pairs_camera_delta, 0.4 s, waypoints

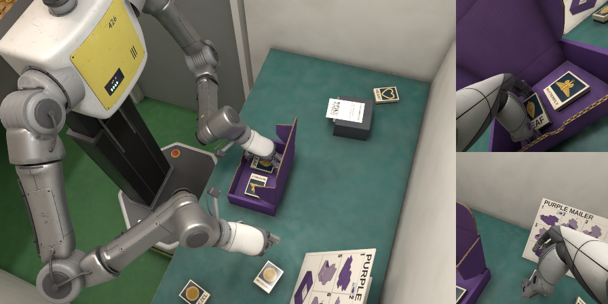R 82 212 1015, 27 16 95, 91 28 -30, 42, tips 12 11 130, 16 91 132, 7 47 80, -11 43 71. L 117 38 1295, 15 42 89, -93 -24 27, 85, tips 10 0 134, 26 -102 136, 7 -102 135, -11 -43 69. Base. Camera 1188, -13 -47 -87

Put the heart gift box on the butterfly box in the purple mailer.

R: position x=+0 y=+0 z=+0 rotation rx=-0.3 ry=+0.3 rz=-0.2 grip=+1 thumb thumb_x=-1 thumb_y=-1 thumb_z=+0 index index_x=+0 index_y=+1 index_z=+0 middle middle_x=+0 middle_y=+0 middle_z=+0 ring ring_x=+0 ring_y=+0 ring_z=+0 | L: position x=-3 y=-11 z=-20 rotation rx=+0.1 ry=-0.1 rz=+0.1 grip=+1 thumb thumb_x=+0 thumb_y=+0 thumb_z=+0 index index_x=+0 index_y=+0 index_z=+0 middle middle_x=+1 middle_y=+0 middle_z=+0 ring ring_x=+0 ring_y=+0 ring_z=+2 | base forward=+0 left=+0 turn_left=+0.0
